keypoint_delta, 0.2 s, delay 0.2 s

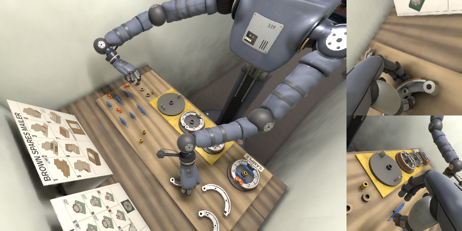R -189 656 645, 15 97 -19, 91 -21 -36, 31, tips 15 24 124, 24 70 125, 7 70 126, -10 41 66, -21 39 59. L 71 773 155, 0 100 0, -17 0 99, 27, tips 15 -26 124, 23 -68 125, 6 -67 125, -10 -40 66, -21 -40 59. Base. Camera 800, 3 83 55, 100 -3 0

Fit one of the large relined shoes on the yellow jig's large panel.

R500500500t500499500i500499500m500501500r500500500l501500499 L500500500504500479496500521t500495500i500506500m500504499r500500500l500500499 B500500500
